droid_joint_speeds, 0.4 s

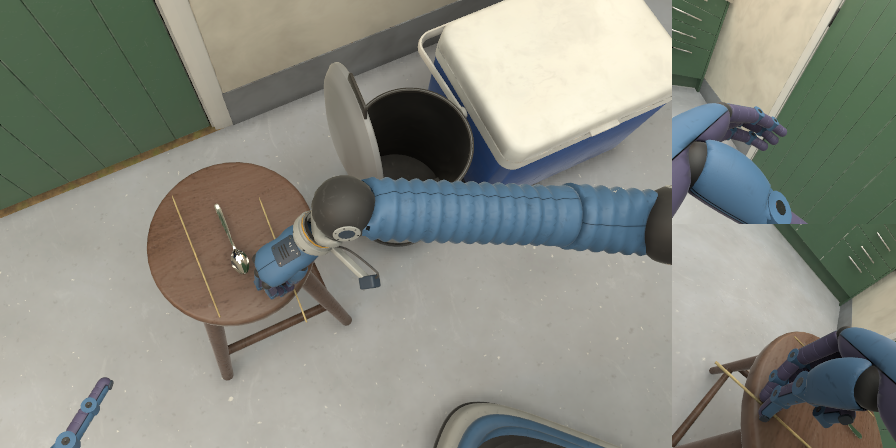R joints 17 29 -17 104 45 -67 -24, 653 -248 467, 1 0 -100, 71 70 1, 0, tips 14 33 144, 23 46 142, 6 46 142, -9 33 64. L joints 30 17 -26 104 19 -37 85, 825 8 734, 40 -87 -29, -91 -40 -3, 116, tips 15 27 139, 23 -111 142, 6 -111 142, -11 -111 137. Torso joints 233. Camera 512 -94 1395, 11 -28 -95, -94 -35 0

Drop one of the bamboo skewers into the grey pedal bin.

[-0.23, -0.09, 0.07, 0.17, -0.13, 0.22, 0.07, 0.87, 0.003, -0.015, 0.001, 0.000, 0.028, 0.002, 0.000, 0.022, 0.003, 0.000, -0.003, 0.013, 0.00, 0.00, 0.00, 0.00, 0.00, 0.00, 0.00, 0.00, 0.000, 0.000, 0.000, 0.000, 0.000, 0.000, 0.000, 0.000, 0.000, 0.000, 0.000, 0.000, 0.000]
